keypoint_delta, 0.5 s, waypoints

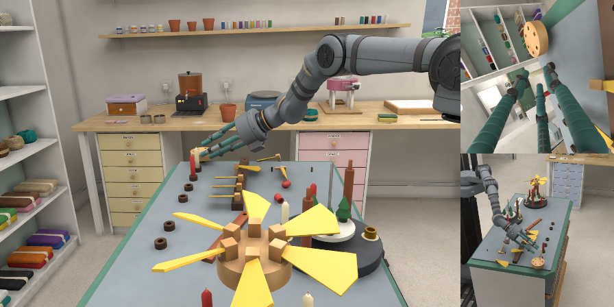R -83 351 1036, -83 49 27, 56 75 35, 38. Base. Camera 1256, -1 33 94, 100 4 0

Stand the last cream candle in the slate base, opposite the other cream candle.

R463523513 B500500500
